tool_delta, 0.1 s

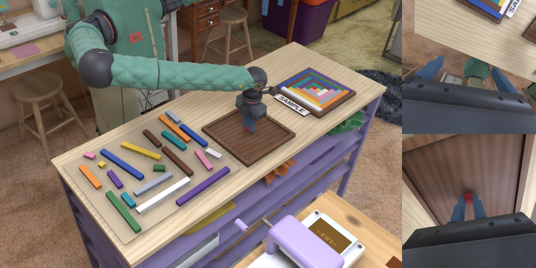R 176 948 1082, 0 100 0, 63 0 -77, 19. L 294 692 1533, 0 100 0, -64 0 -77, 110. Camera 983, 0 67 74, 100 0 0

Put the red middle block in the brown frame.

R500500502500500500496 L500500500
